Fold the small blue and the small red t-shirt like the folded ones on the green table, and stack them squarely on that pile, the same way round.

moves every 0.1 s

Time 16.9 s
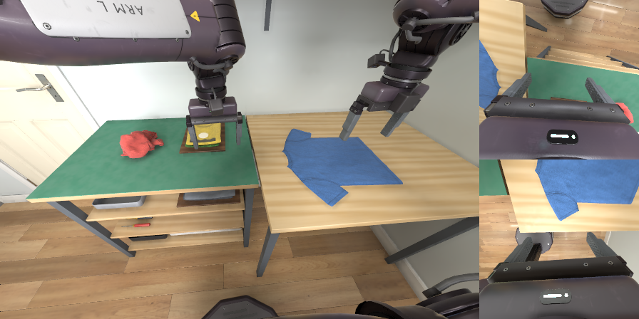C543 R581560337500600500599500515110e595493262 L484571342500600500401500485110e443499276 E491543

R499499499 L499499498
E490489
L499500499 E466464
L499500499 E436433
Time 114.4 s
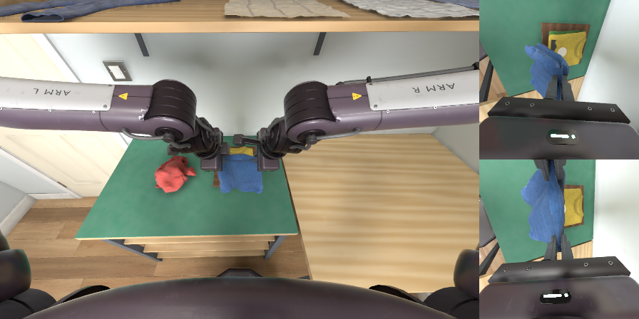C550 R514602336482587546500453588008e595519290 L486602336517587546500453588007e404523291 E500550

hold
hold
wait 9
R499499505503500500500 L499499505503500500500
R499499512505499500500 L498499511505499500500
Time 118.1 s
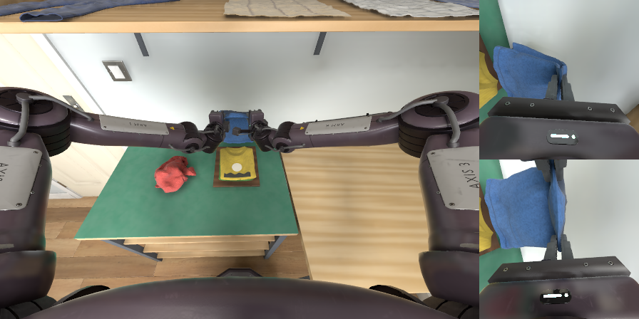C550 R510604400478524595499403524008e584542303 L482604399512524596499403524007e414540301 E500550

hold
L500499499
hold
hold
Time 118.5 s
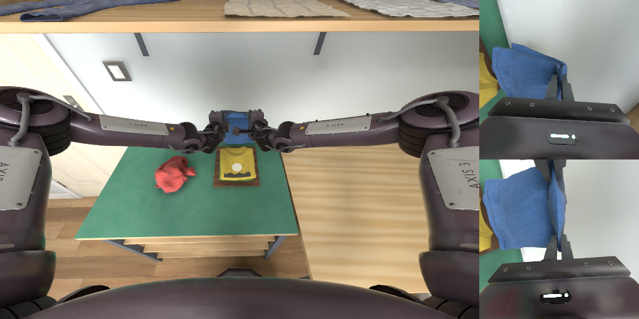C550 R510604400478524595499403524008e585542303 L482604399513524596499403524007e414540301 E500550

hold
hold
hold
hold
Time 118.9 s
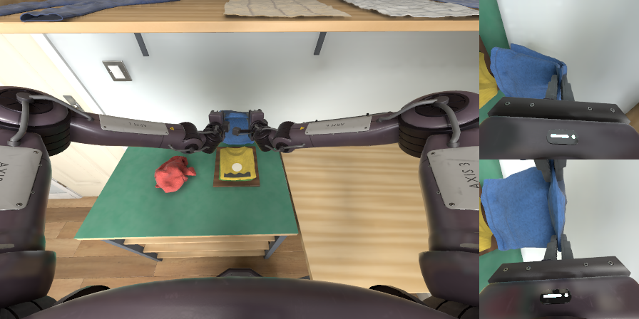C550 R510604400478524595499403524008e585542303 L482604399513524596499403524007e414540301 E500550

hold
hold
hold
hold
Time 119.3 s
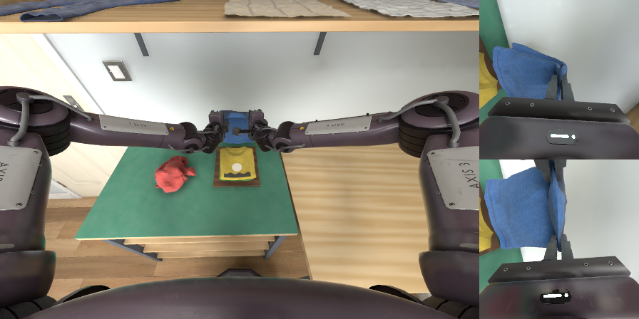C550 R510604400478524595499403524008e585542303 L482604399513524596499403524007e414540301 E500550

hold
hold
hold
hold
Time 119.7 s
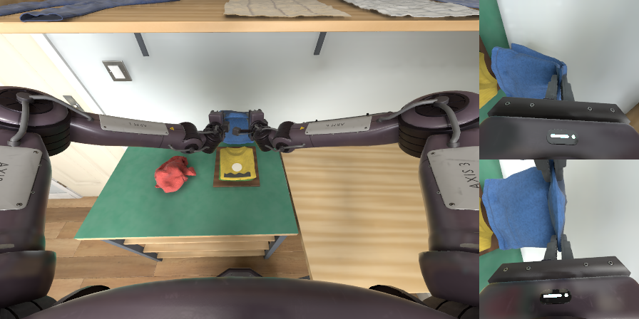C550 R510604400478524595499403524008e585542303 L482604399513524596499403524007e414540301 E500550

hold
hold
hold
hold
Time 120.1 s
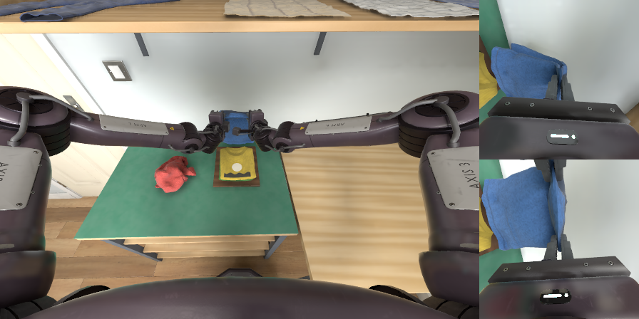C550 R510604400478524595499403524008e585542303 L482604399513524596499403524007e414540301 E500550

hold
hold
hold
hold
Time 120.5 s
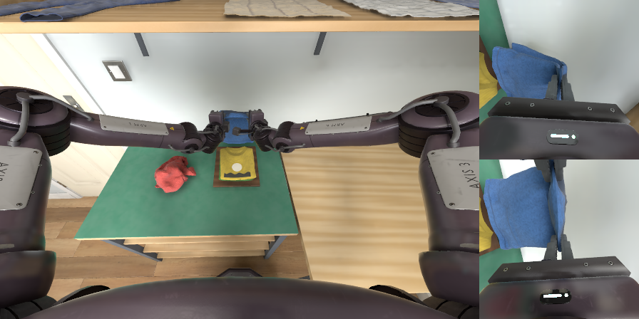C550 R510604400478524595499403524008e585542303 L482604399513524596499403524007e414540301 E500550

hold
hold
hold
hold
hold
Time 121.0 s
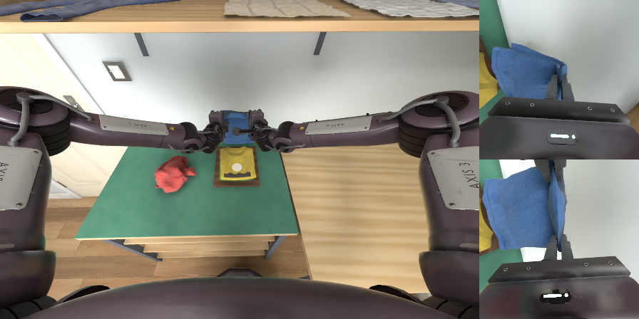C550 R510604400478524595499403524008e585542303 L482604399513524596499403524007e414540301 E500550

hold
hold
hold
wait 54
R500502499501500500500 L500502499501500500500
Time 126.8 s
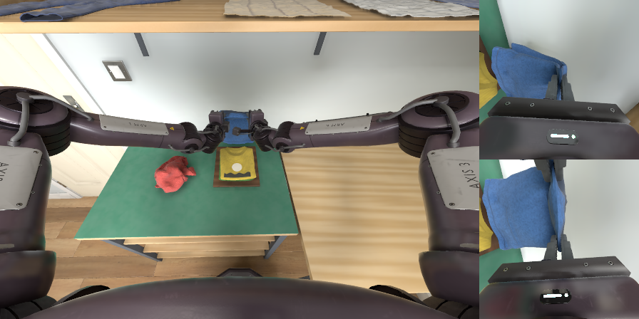C550 R510604400478524595499403524008e585542303 L482604399513524596499403524007e414540301 E500550

R500506499502500500500e497511502 L500506499502500500500e503510503
R501510499503500500500e497515503 L500510498503500500500e503514503
R501512499504500500500e495517503 L499512498503500500500e503515503
R500514498504500500500e495518503 L500513498504500500500e507518504
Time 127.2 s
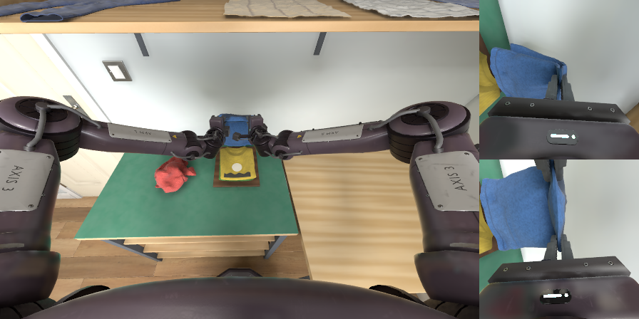C550 R510608400478520595499402521008e584547304 L482608399513521597499402521007e414545302 E500550

R500515497504500500500e496521502 L500514498504500500500e506520505
R500515495504500501500e496523501 L500516496504500500500e506522502
R501516494504500501500e496523500 L500517494504500500500e507521501
R501516492503500500500e497522499 L500516491e504520502
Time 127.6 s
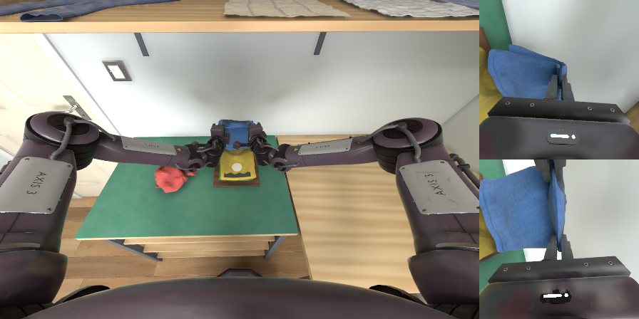C550 R510617399478515596499401515008e583556304 L482617397513515598499401515007e416553303 E500550

R500514490502500500500e499521498 L500514489502500500500e502519500
R500512487e502520497 L500512488502500500500e502518499
R501510486e503518496 L501510487e499517498
R502508486e504516495 L501508486e497516497
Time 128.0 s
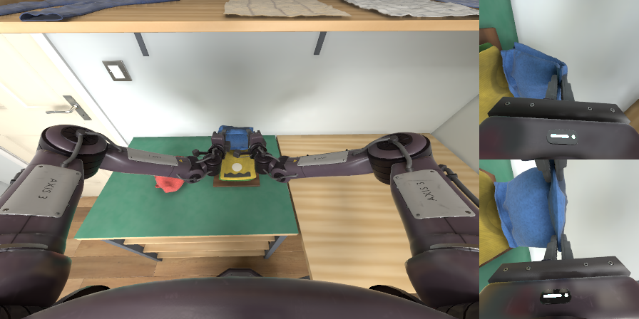C550 R510622393478514597499401514008e584564303 L482622392513514598499401514007e416559302 E500550

R501506487e504515495 L500507486e496515496
R500505488e502510497 L500504487e497512497
R500503489 L500503489e498508497
R501501494 Le500505499
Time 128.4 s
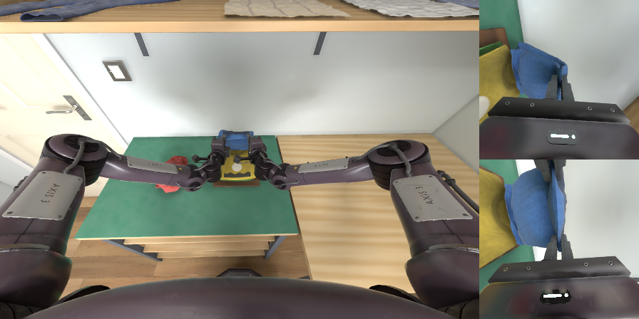C550 R510624389478514597500401514008e586567301 L482624388513514598499401514007e414564301 E500550

hold
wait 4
L500499498
R500499498
hold
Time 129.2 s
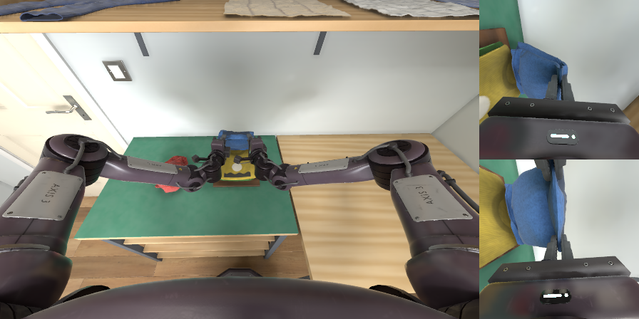C550 R510624389478514597499401514008e586567301 L482624388513514598499401514007e414564301 E500550

R500498496 L500498496
R500497492501500500500e502505498 L500497492501500500500e498505498
R501497488502500500500e504510496 L500497488e497509497
R501497485502500500500e503509496 L501497484502500500500e498511497
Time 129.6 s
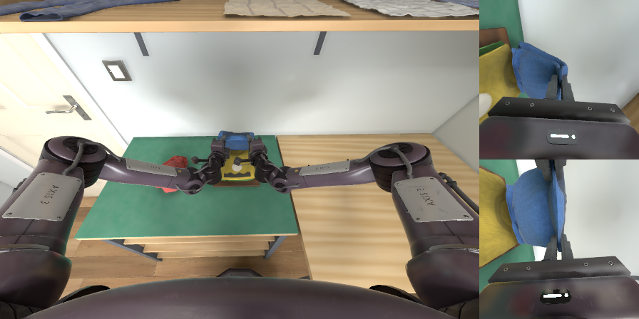C550 R511624386478513597499401513008e587569300 L482624385513513598499401513007e413565300 E500550

R500498483502500500500e502508496 L501497483503500500500e498512496
R501499482502500500500e503511495 L500499483e498513496
R501502482502500500500e502511495 L501502482e498514496
R501504483e501511496 L501504482501500500500e499516495
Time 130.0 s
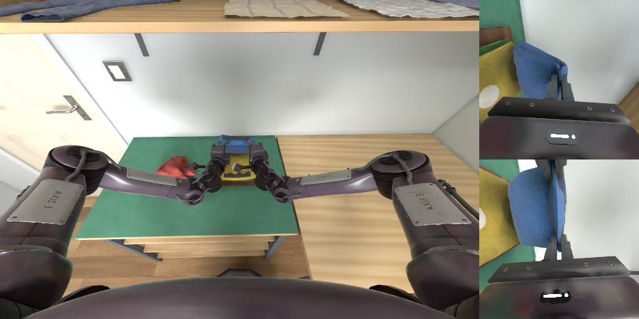C550 R511624379478511597499401511008e589573298 L483624378513511599499401511007e412570298 E500550

R500507484e501515494 L500507484e499519494
R500508486e500514494 L501509486e500520493
R501509488 L501509489e501518493
R501509491 L500508491e502514495
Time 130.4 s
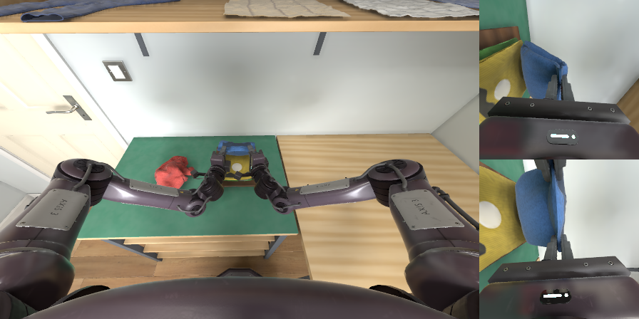C550 R511628373478510597499401510008e589578296 L483628372513511599499401511007e411578295 E500550

R500505495 L500505493501500500500e501508497
R500501497 Le501504499
hold
hold
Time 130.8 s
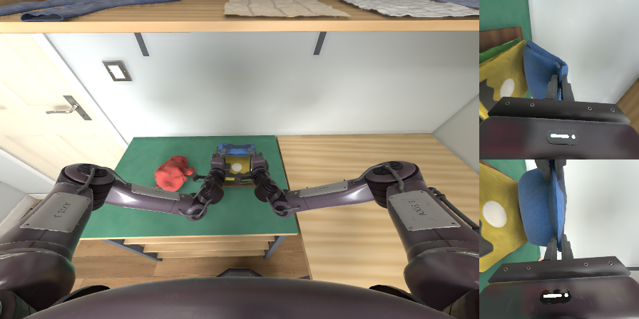C550 R511629372478510597499401510008e589578296 L483629371513510599499401510007e411580295 E500550

R500499499
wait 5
R500502496 L500502496500500500500
R500506494499500500500e501509495 L500506494e499509495
R500509492e502514492 L501509492499500500500e498514492
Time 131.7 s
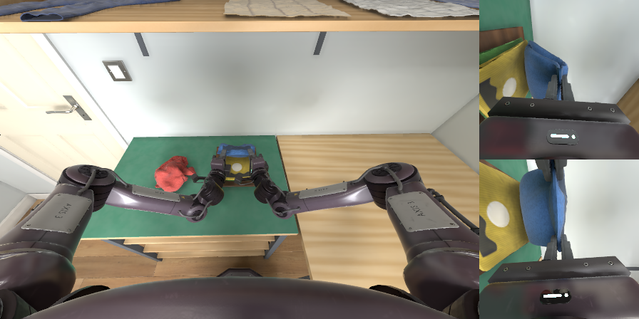C550 R511630371478511597499401511008e589580295 L483630370513510599499401511007e411582294 E500550

R501511491 L500511491
R501513490499500500500 L500513489499500500500
R500515489498500500500 L501515489499500500500e502512493
R500517489498500500500 L501517490498500500500e500516490
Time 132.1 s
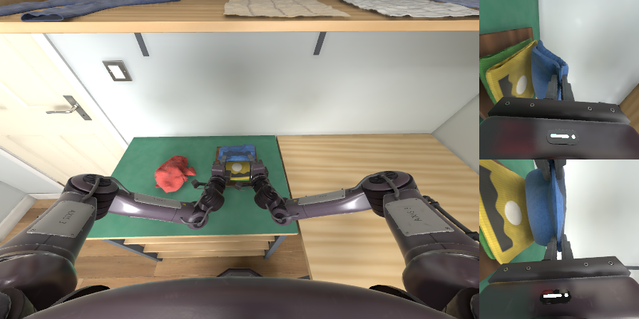C550 R511637367478513597499401513008e589585293 L483637366513513598499401513007e412587291 E500550

R500519490498500500500 L500519490497500500500e500513491
R501519491496500500500 L500519490496500500500
R501520491495500500500 L501519491496500500500
R501520492495500500500 L501520492495500500500
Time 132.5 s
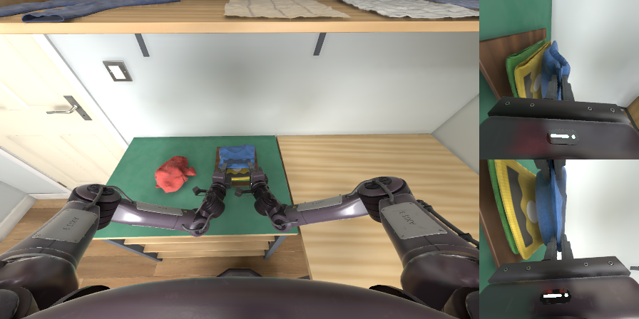C550 R512646364478518596499402519008e588588292 L484646362513518597499402519007e412592288 E500550

R500519493495500499500 L500518493495500500500
R501516495495501499500 L499517494495500500500
R500515495495500500500 L500515495495500499500
R500512496496500500500 L500512496496500500500
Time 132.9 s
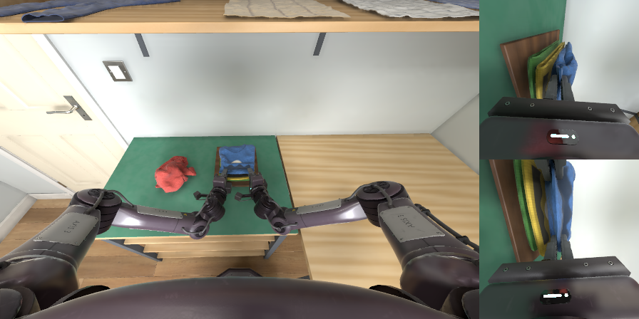C550 R512654362478526594499404526008e588590290 L484654360513526596499404526007e412594286 E500550

R501509497497500500500 L500510497497500500500
R500505498 L500505498498500500500
hold
L500499499
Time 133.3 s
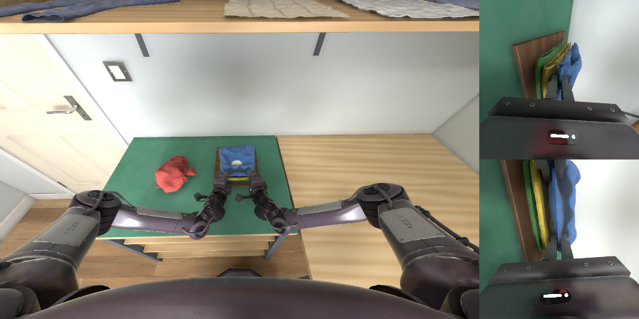C550 R512657361478528593499404529008e588591290 L484657360513529595499404529007e411594286 E500550

hold
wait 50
R502499497 L502499498
R503499496500500500509 L503498496500500500510e502498503
R502499497
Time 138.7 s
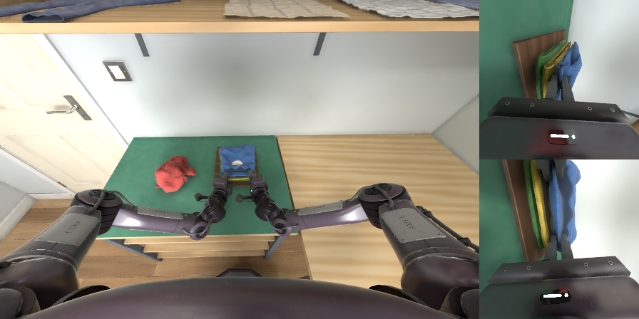C550 R512657360478528593499404529008e589591289 L484656359513529595499404529007e412594286 E500550

hold
hold
hold
hold
R500499499
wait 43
R500498499500500500514 L500499499500500500514
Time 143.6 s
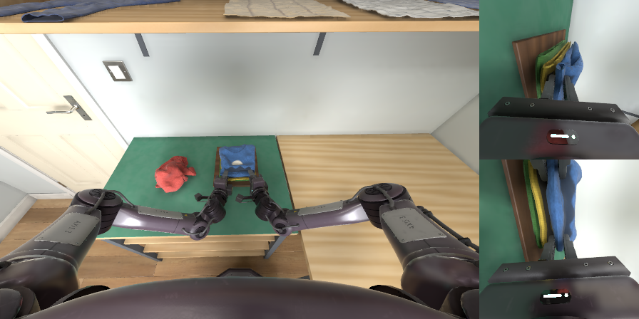C550 R512657360478528593499404529017e589591289 L484657359513529595499404529017e412594286 E500550

R500495500e500495504 L500495500
R500492501 L500491501
R500493500 L500493500
R500497498
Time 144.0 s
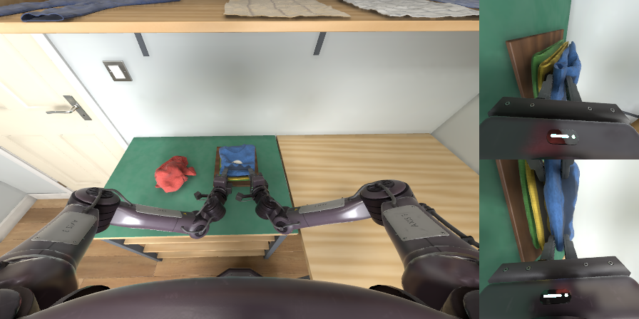C550 R512654361478529593499404529023e590589290 L484654359513529595499404529031e411593287 E500550

R500499493 L501499493
R501500487 L501500487
R502500481499500500500 L501501481499500500500
R501500477497500500500e506504493 L501500477498500500500
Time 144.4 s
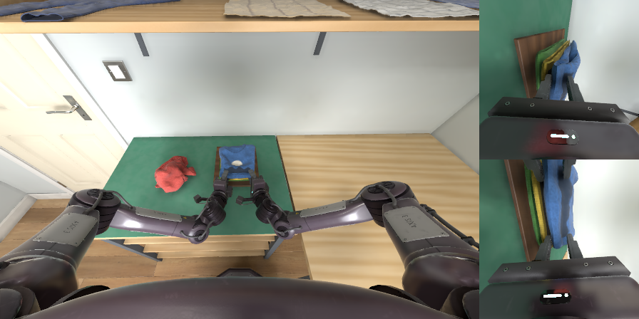C550 R513654356478529593499405530031e590589289 L485654355513530595499405530031e411594286 E500550

R501500476496500499500e509506489 L501499476496500500500
R501499478495500499500 L500499477494500500500
R501497482493500500500 L500497482493500499500
R500495486491500500500 L500495486491500499500
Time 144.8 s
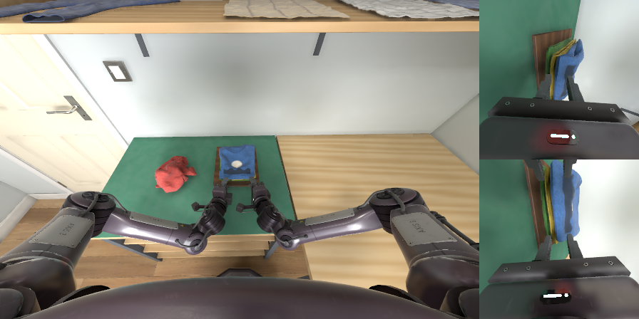C550 R513655348478536591498407537031e595590286 L485655346513536592499407537031e408593284 E500550

R501492490490500500500 L499492490490500500500
R502489491490500500500 L499490491490500500500
R501488492491500499500 L500488492491500499500
R501488494493500499500 L500487494493500499500e484490494
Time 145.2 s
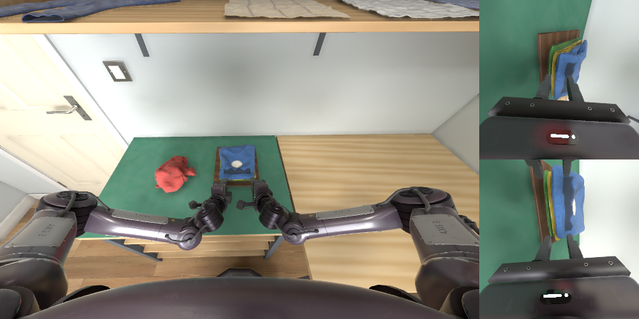C550 R514650343479551584498414551031e602585283 L485650342513551585498414552031e400589282 E500550

R501489497494500500500 L499489496494500500500
R502491498495500500500 L499491497495500500500
R502495498 L499495498
R500498498 L499498498
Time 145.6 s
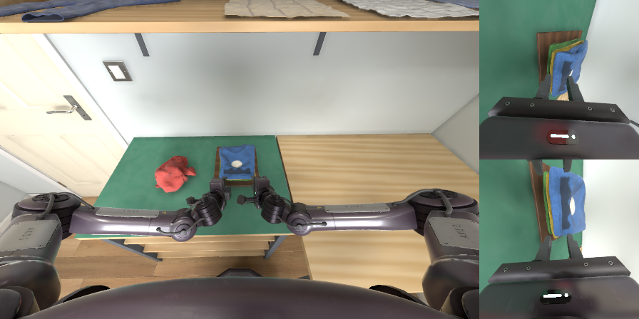C550 R514646342479556580497418557031e607583281 L484646341513557581497418557031e396586279 E500550

hold
hold
R499498505499500500497 L500497505499500500496
R499495511497500500500 L500495511498500500490
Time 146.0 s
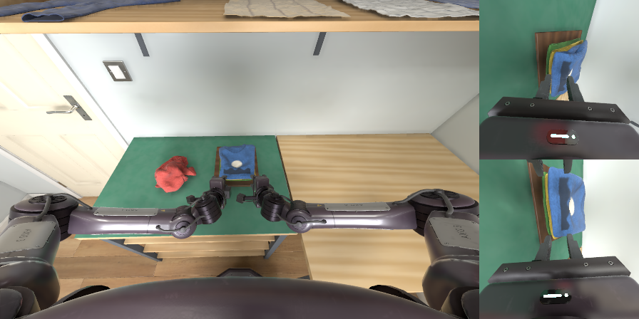C550 R514646344479557579497419558031e607583281 L484645343514557581497419558031e395586279 E500550

R500494515496500499500 L498495515497500500500
R500495518496501499500 L497495518496499501483
R499494522496501499500 L497494521495499501500
R499495524495501499480e491505506 L498495524495500500494
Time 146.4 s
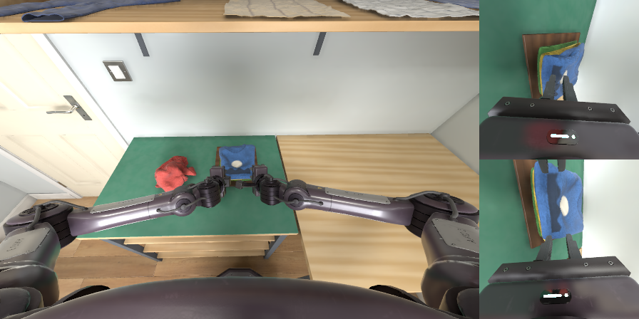C550 R514644353481562576497422563021e606585280 L483643352512562577497423563008e395590275 E500550

R499496526494501499500 L497496526494500500500
R499496528494501499486 L497497528494499501494
R499499530493500499500 L497499529494499501500
R498500532494500499500 L497500531494500500500
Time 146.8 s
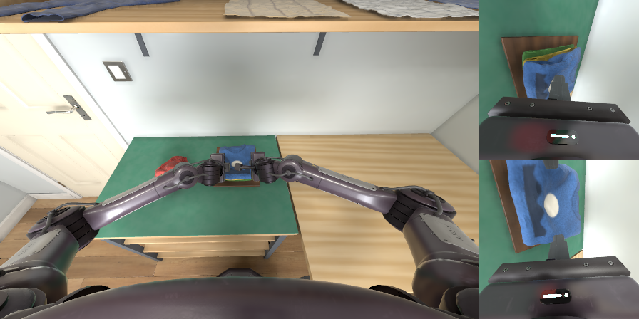C550 R513643367482570570497429570000e600588284 L482643365511569571497429570000e401596276 E500550

R498501535495500499500 L497501535495500500500
R498503537496500500500 L498503537496500500500
R498505534496500500500 L498506535496500500500
R498506528496500500500 L499507530496500500500e520494519
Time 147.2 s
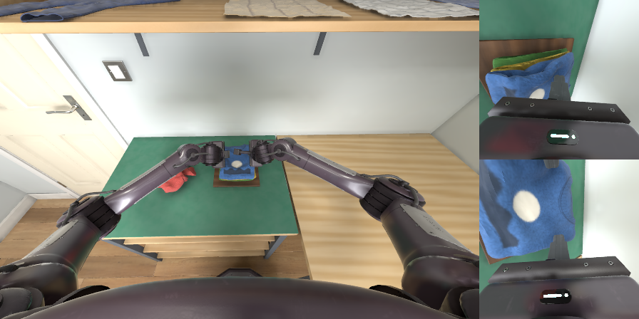C550 R512645382483574565497434575000e589588291 L481646381511574566496434575000e410597282 E500550

R499507519498500500500 L499509520497500500500
R500511508499500499500 L499510510
R500515503 L499514505
R500519501500500500500 L500518502500500500500
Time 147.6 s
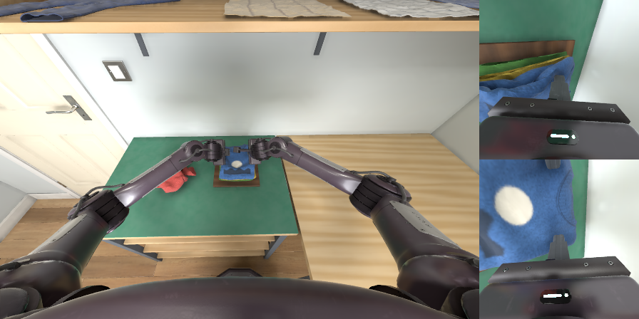C550 R512651387483576563496436576000e584588293 L480652386511576564496435576000e415596286 E500550

R500520500 L500519501
R500517500 L500516500
R501510500 L500509499
R500502499 L500502498
